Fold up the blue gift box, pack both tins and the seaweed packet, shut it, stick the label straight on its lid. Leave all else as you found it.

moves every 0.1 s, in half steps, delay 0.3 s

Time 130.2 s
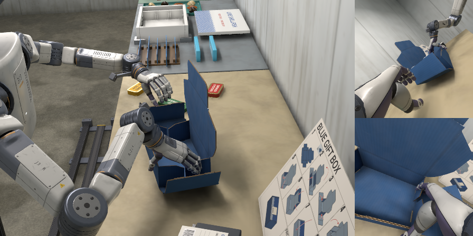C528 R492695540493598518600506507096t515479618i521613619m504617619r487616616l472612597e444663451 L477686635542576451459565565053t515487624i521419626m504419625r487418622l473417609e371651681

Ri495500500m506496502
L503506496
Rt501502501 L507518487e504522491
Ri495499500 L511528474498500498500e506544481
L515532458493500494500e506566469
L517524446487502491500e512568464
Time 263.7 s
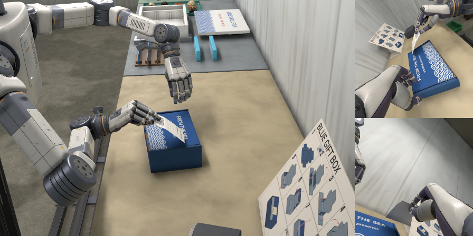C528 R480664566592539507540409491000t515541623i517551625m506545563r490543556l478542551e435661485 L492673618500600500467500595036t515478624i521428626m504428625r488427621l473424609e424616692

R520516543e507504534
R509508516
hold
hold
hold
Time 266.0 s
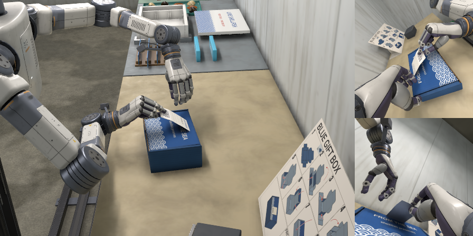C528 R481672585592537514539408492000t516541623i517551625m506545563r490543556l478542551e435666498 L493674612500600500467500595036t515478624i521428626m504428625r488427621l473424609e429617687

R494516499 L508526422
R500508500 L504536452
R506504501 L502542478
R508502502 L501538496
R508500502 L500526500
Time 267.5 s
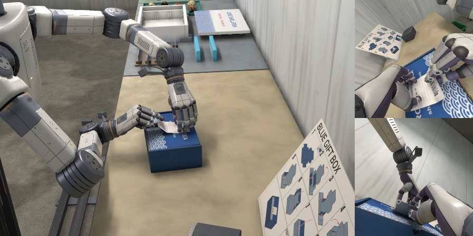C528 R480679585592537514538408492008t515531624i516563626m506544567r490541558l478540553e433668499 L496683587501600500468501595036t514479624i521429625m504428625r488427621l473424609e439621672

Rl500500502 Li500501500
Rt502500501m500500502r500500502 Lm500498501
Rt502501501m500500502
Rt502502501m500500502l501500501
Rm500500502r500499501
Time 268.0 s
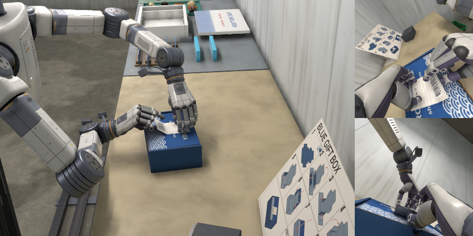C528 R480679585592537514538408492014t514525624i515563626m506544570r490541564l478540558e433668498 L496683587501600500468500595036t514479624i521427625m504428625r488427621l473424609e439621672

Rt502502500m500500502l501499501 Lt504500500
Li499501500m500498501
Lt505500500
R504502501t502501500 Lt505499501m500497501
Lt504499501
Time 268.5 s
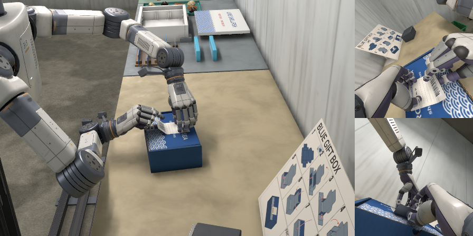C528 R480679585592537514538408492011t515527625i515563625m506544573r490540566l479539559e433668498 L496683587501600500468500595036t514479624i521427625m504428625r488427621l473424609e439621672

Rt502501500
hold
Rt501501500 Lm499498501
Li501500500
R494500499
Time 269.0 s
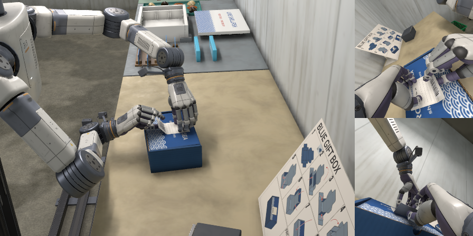C528 R480679585592537514538408492010t515529625i515563625m506544574r490540566l479539560e433668499 L496683587501600500468500595036t516478625i520428625m504428625r488427621l473424609e439621672

R482498498e500498498
R468494496e495502497 Lt503500500
R456488495e477514491 L498516502
R442482492t501506499e462526486 L499512504t499500500
R435476489500498502500t500508498e453530480 L499506504t496500500m500497502
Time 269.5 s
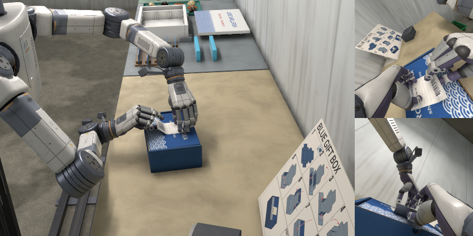C528 R478679585592537514538408492013t515526625i515563625m506544574r490540566l479539560e433668498 L496683587501600500468500595036t518479625i521428625m504428625r488427621l473424609e439621672

R455474479496498507500e458518467 L491492502t495500500
R486472469493494515500t499501500e477498452 L482480500t495500500
R536474446488490530500e510458420 L458482496t497500500m501500500
R576478426483484542500e533420390 L443494490m500502499
R597478405480480549500e533386370 L451514492
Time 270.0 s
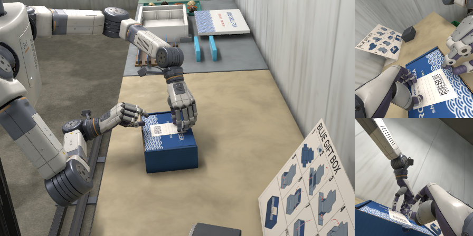C528 R466674582591539515540409493008t516531624i515563625m506544574r490540566l479539560e425673494 L495683587500600500468500595037t518479625i521428625m504426626r488427621l473424609e439621673

R593478394477478552500e520366363 L475526495
R573478384477480552500e497354367 L492526498m500501499
R552478376479480553500e472346376
R522480372479480553500e446350387 L496500501
R500482371479482553500e426364403 L492488500
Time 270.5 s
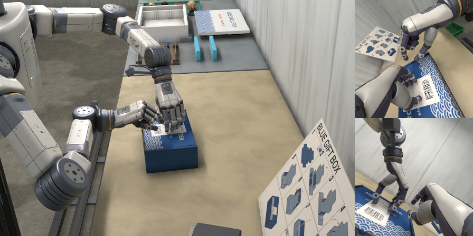C528 R482670563570569518568428512008t515531625i515563625m506544574r490540566l479539560e430653468 L485683585500600500468500595036t515479625i521428625m504427626r488427621l473424609e437619677

R476484379479482551500 L480482498
R459484383479482551500 L464484495
R453488409485484544500 L462502494
R460492437489488533500 L474520497
R478498467494494519500 L490526498
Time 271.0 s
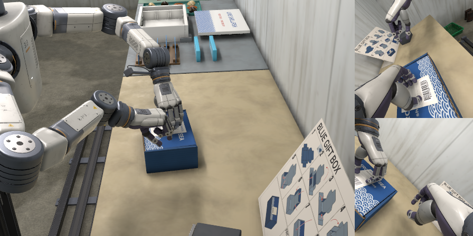C528 R484665529527596509588472537008t515531625i515563625m506544574r490540566l479539560e411614439 L483681585500600500468500595036t515479625i521428625m504428625r488427621l473424609e436618678

R493502486 L500522500
L502512500
hold
hold
R502502500 Li499499500m500499501
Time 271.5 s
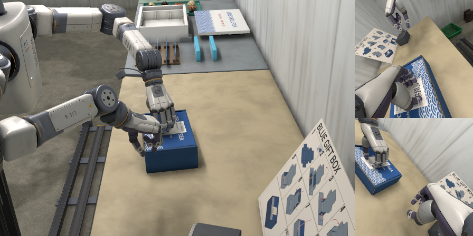C528 R476664518508600504589491544008t515531625i515563625m506544574r490540566l479539560e404609436 L478683584500600500468500595037t515480625i521428625m504428625r488427621l473424609e435620679

Lt500498500
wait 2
L500500502
L499486504t499497499e498484508
L496466522498492500500t499498499i501500500
L491452545498480498500t500501500
L476456585498464498500
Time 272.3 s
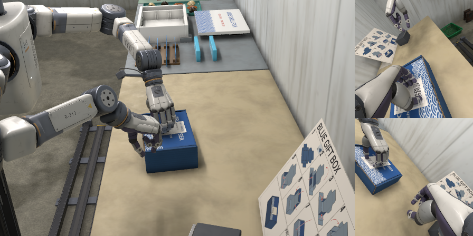C528 R476664518508600504589491544008t515531625i515563625m506544574r490540566l479539560e404609436 L478683584500600500468500595037t515479625i520427625m504428625r488427621l473424609e435620679

L469466614496452497500
L463472631496444497500
L463472633496442497500
L463474631496442497500e370482577
L463474631496442497500e366478565
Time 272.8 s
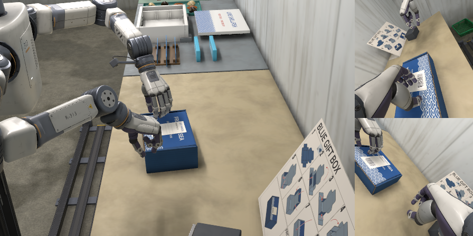C528 R476664518508600504589491544008t515531625i515563625m506544574r490540566l479539560e404609436 L474675599502600499449502586037t515479624i521427625m504427626r488427621l473424609e424614693

L463474633496442497500
L465474632498444498500
L468478618498450498500
L474482595498460498500
L484488558500474498500
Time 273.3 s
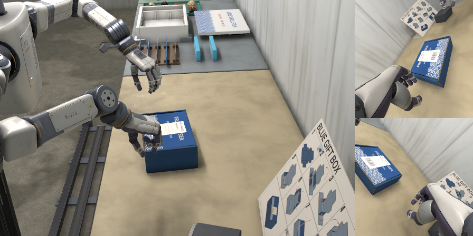C528 R476664518508600504589491544008t515531625i515563625m506544574r490540566l479539560e404609436 L465668632506600497414507550037t515479624i521427625m504427626r488427621l473424609e392610711

L495496524
hold
L502502500
hold
hold
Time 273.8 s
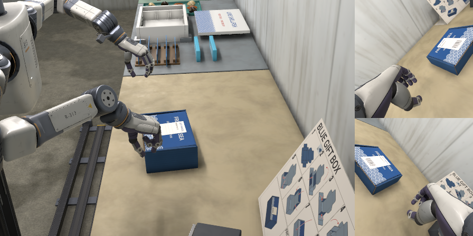C528 R476664518508600504589491544008t515531625i515563625m506544574r490540566l479539560e404609436 L460664652509600498403509523037t515479624i521427625m504427626r488427621l473424609e372607715

hold
hold
hold
hold
hold
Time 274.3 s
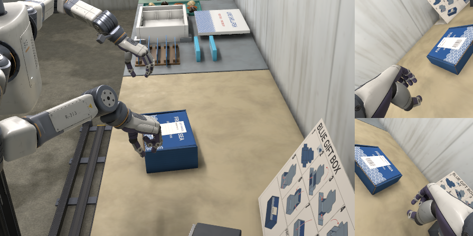C528 R476664518508600504589491544008t515531625i515563625m506544574r490540566l479539560e404609436 L460664652509600498403509523037t515479624i521427625m504427626r488427621l473424609e372607715

hold
hold
hold
hold
hold
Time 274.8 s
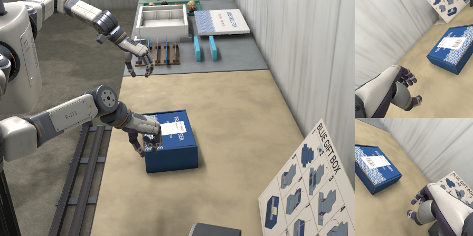C528 R476664518508600504589491544008t515531625i515563625m506544574r490540566l479539560e404609436 L460664652509600498403509523037t515479624i521427625m504427626r488427621l473424609e372607715

hold
hold
hold
hold
hold
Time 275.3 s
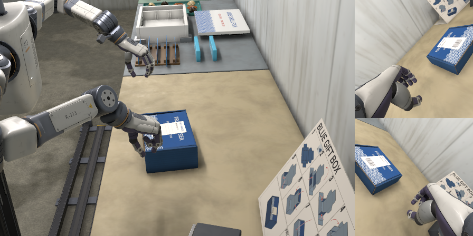C528 R476664518507600504589491544008t515531625i515563625m506544574r490540566l479539560e404609436 L460664652509600498403509523037t515479624i521427625m504427626r488427621l473424609e372607715

done
